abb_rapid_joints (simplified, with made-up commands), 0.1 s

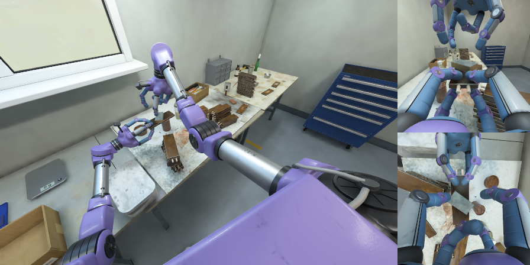R joints 65 -7 58 73 -152 101, 771 -119 321, 12 22 -97, 90 -44 1, 90, tips 0 -55 179, 65 0 179, 0 54 179, 26 0 113. L joints 31 -5 63 -115 80 -156, 749 -46 235, 33 -94 7, -70 -20 69, 17, tips 0 18 175, 18 0 175, 0 -18 174, -18 0 174. Head -26 44. Camera 94 -37 734, 65 -32 -69, -45 -90 0
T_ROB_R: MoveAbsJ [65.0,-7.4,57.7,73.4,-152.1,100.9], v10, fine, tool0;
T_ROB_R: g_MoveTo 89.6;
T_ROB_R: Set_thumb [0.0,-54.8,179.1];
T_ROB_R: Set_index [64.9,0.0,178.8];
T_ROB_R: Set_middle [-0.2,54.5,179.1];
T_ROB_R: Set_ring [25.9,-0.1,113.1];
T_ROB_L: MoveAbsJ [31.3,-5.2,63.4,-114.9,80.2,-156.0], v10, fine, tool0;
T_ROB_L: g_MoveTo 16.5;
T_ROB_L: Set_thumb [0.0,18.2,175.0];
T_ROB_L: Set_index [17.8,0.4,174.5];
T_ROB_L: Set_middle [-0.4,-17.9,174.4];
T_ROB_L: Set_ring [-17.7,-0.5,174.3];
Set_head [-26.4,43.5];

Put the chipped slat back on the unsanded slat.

T_ROB_R: MoveAbsJ [69.3,-10.6,48.5,63.8,-152.4,99.6], v400, fine, tool0;
T_ROB_R: Set_thumb [0.0,-55.3,179.2];
T_ROB_R: Set_index [64.6,0.0,178.7];
T_ROB_R: Set_middle [-0.3,54.5,179.6];
T_ROB_R: Set_ring [25.6,-0.1,112.8];
T_ROB_L: MoveAbsJ [31.2,-5.2,63.4,-114.7,80.3,-156.1], v10, fine, tool0;
T_ROB_L: g_MoveTo 1.5;
T_ROB_L: Set_thumb [-2.0,8.3,169.1];
T_ROB_L: Set_index [6.5,-12.5,167.4];
T_ROB_L: Set_middle [12.4,-1.9,163.4];
T_ROB_L: Set_ring [-1.7,12.6,163.4];
